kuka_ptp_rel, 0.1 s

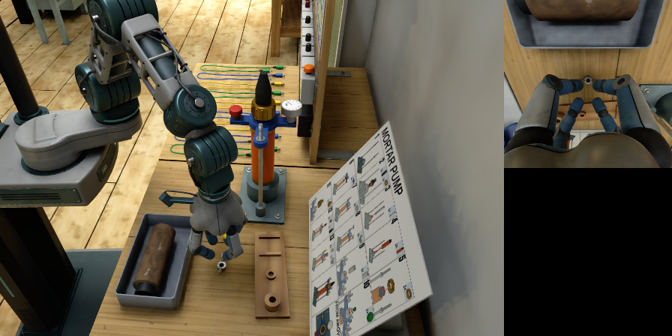R joints -20 69 30 104 0 46 -89, 470 -244 80, -1 0 -100, 78 63 0, 30, tips 0 -25 158, 25 0 157, 0 24 157, -24 0 157. Torso joints 575. Base. Camera 542 -793 794, 0 74 -67, 100 -1 -1

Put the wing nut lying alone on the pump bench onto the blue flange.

PTP_REL {A1 0.00, A2 -0.01, A3 0.59, A4 0.15, A5 -0.02, A6 -0.70, A7 -0.23}
GRIP(30.6)
